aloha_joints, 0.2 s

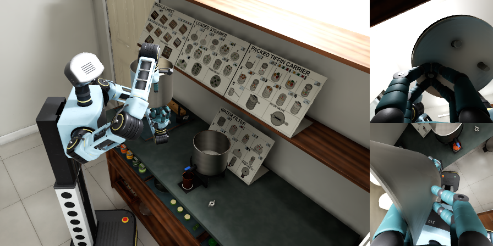R joints 129 19 -72 76 -50 107 -13, 365 -8 610, 0 30 -95, 0 -95 -30, 0, tips 19 -7 129, 19 7 131, -19 7 130, -19 -6 130. L joints 59 26 -90 98 60 99 141, 402 52 482, 0 0 100, -82 57 0, 0, tips 19 7 130, 19 -7 130, -19 -8 130, -19 6 131. Torso joints 812. Base. Camera 398 -1142 1317, 9 78 -62, 100 -7 5
[1.024, 0.459, -1.565, 1.707, 1.046, 1.729, 2.458, 0.00, 0.019, 0.007, 0.130, 0.019, -0.007, 0.130, -0.019, -0.008, 0.130, -0.019, 0.006, 0.131, 2.253, 0.337, -1.252, 1.334, -0.879, 1.875, -0.230, 0.00, 0.019, -0.007, 0.129, 0.019, 0.007, 0.131, -0.019, 0.007, 0.130, -0.019, -0.006, 0.130, 0.812, 0.000, 0.000, 0.000]

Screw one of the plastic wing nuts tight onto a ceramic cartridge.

[0.939, 0.454, -1.476, 1.703, 0.984, 1.680, 1.926, 0.00, 0.020, -0.005, 0.124, 0.018, 0.014, 0.118, -0.020, 0.014, 0.117, -0.020, -0.016, 0.118, 2.247, 0.361, -1.234, 1.346, -0.869, 1.850, -0.229, 0.00, 0.019, 0.019, 0.111, 0.019, -0.034, 0.095, -0.019, -0.032, 0.096, -0.019, 0.033, 0.096, 0.812, 0.000, 0.000, 0.000]
